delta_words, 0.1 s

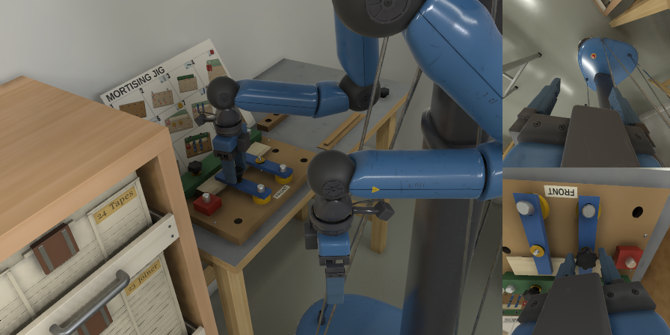R -116 714 981, 0 100 0, -42 1 -91, 46. L 74 671 588, 0 100 0, 6 0 100, 94. Base. Camera 1596, -6 58 81, 99 11 0

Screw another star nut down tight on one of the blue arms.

R right 0 ccw 15 close 19 L right 0 B500500500
